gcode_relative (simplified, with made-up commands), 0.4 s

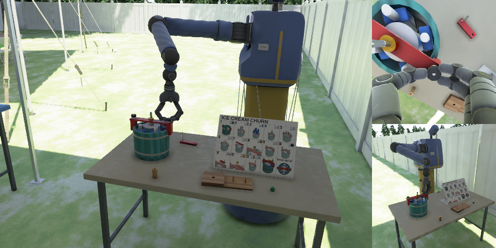R 728 -524 224, -3 -2 -100, -49 87 -1, 20, tips 0 -24 158, 15 18 160, -15 18 159. Base. Camera 2317 -7 822, -91 -24 -35, -26 97 1

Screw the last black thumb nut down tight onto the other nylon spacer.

G91 G1 X0.1 Y0.9 Z-0.1 A-0.7 B-1.3 C-42.6 S5.0
